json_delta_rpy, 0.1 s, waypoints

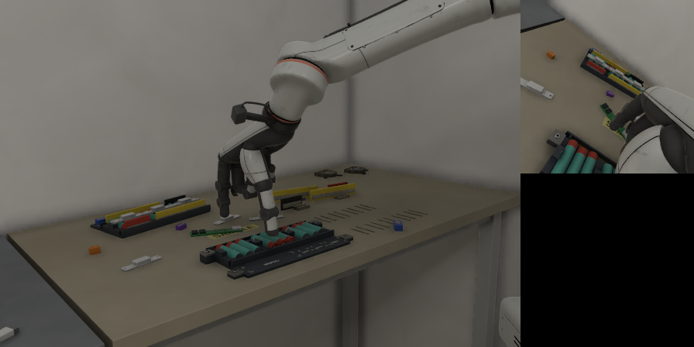R 234 627 874, 0 1 -100, 75 66 1, 87, tips 21 -8 177, 21 140 178, 9 62 105, -14 57 94, -30 55 84. Base. Camera -679 531 1149, 98 7 -21, 7 -100 -3

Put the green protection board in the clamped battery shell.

{"arm": {"position": {"x": 28.6, "y": 22.0, "z": 0.0}, "rotation": {"roll": 0.8, "pitch": -0.6, "yaw": -5.7}, "grip": 0.48, "thumb": {"thumb_x": 0.0, "thumb_y": 15.7, "thumb_z": 0.2}, "index": {"index_x": 0.0, "index_y": -16.9, "index_z": 0.2}, "middle": {"middle_x": 0.0, "middle_y": 0.0, "middle_z": 0.1}, "ring": {"ring_x": -0.1, "ring_y": -0.3, "ring_z": -0.6}, "little": {"little_x": 0.5, "little_y": -0.1, "little_z": 0.0}}, "base": {"forward": -0.2, "left": -0.2, "turn_left": 0.0}}
